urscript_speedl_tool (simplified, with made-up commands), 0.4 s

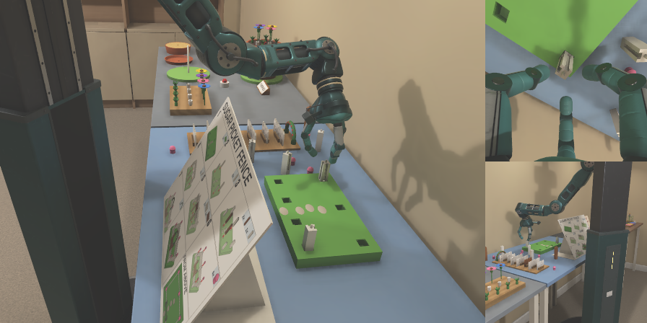R 238 454 828, 7 100 -5, -24 6 97, 47, tips 0 -32 153, 27 16 153, -27 16 153. Base. Camera 559, 3 51 86, 100 -5 0

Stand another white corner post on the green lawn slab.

speedl(in_tool([-0.043, 0.101, -0.017, 0.06, -0.05, -0.85]), a=5)
rq_move(171)
set_thumb([0.000, 0.000, 0.000])
set_index([0.000, 0.000, 0.000])
set_middle([0.000, 0.000, 0.000])
set_base([0.000, 0.000, 0.000])
